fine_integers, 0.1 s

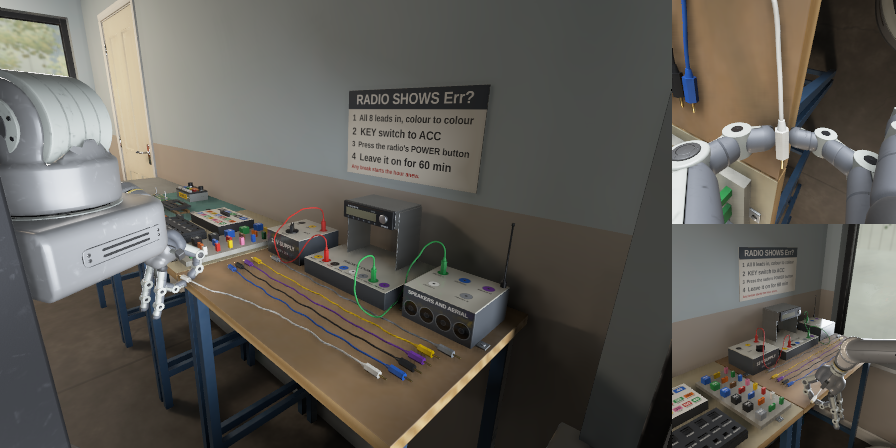R 483 200 857, 40 -15 -90, -84 33 -43, 11, tips 0 -20 157, 30 118 163, 0 14 160, -30 122 159. Base. Camera -263 -507 1323, 90 32 -29, 34 -94 1
48287,19964,85690,-16052,23418,-5229,1087,0,-2017,15672,3034,11765,16308,0,1400,16036,-3034,12218,15915,0,0,0

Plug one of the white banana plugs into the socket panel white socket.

48314,19846,85576,-16074,23446,-5200,0,0,-1444,15498,3034,11165,16808,0,391,15454,-3034,11418,16515,17,0,-3
